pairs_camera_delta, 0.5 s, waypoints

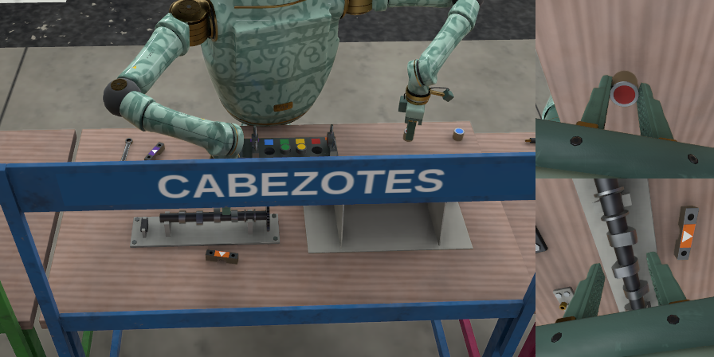R -102 58 1713, -2 70 71, 4 71 -70, 48. L 410 -135 1991, -1 71 70, -21 68 -70, 29. Base. Camera 1359, 1 -71 -70

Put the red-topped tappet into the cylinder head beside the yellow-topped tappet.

R: position x=+0 y=+0 z=+0 rotation rx=-0.1 ry=+0.0 rz=-0.1 | L: position x=-131 y=-74 z=-141 rotation rx=+0.4 ry=+1.7 rz=+2.0 grip=-4
